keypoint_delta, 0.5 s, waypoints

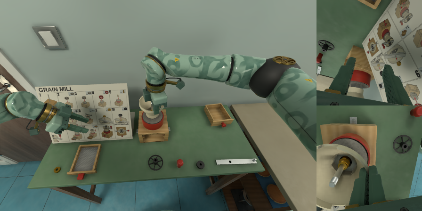R -10 402 345, -2 100 0, 30 0 -95, 3. L -310 453 308, 56 80 19, -32 0 95, 44. Base. Camera 1438, 0 73 68, 100 0 0

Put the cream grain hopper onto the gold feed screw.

R499511499502500497500500506 L500500500 B500500500
